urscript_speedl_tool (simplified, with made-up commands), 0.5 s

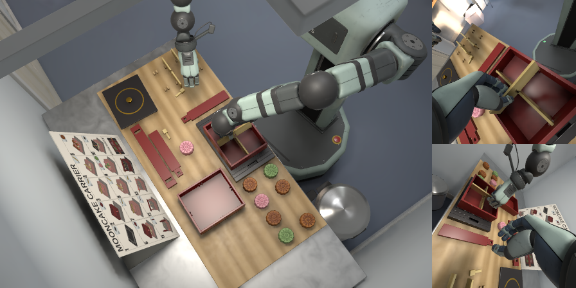R -103 1176 634, 0 100 0, 10 0 -100, 18, tips 13 24 104, 18 55 105, 4 55 105, -10 56 102. L 8 1261 465, 27 91 -31, 43 -40 -81, 0, tips 14 -34 104, 18 -47 103, 4 -46 101, -10 -56 102. Base. Camera 1351, -3 94 33, 100 3 0

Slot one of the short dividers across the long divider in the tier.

right: speedl(in_tool([0.000, 0.000, 0.000, 0.00, 0.00, 0.00]), a=5)
right: rq_move(197)
right: set_thumb([0.000, 0.000, 0.000])
right: set_index([0.000, 0.000, 0.000])
right: set_middle([0.000, 0.000, 0.000])
right: set_ring([0.000, 0.000, 0.000])
left: speedl(in_tool([0.000, -0.004, 0.011, 0.00, 0.00, 0.00]), a=5)
left: rq_move(255)
left: set_thumb([0.000, 0.000, 0.000])
left: set_index([0.000, 0.000, 0.000])
left: set_middle([0.000, 0.000, 0.000])
left: set_ring([0.000, 0.000, 0.000])
set_base([0.000, 0.000, 0.000])
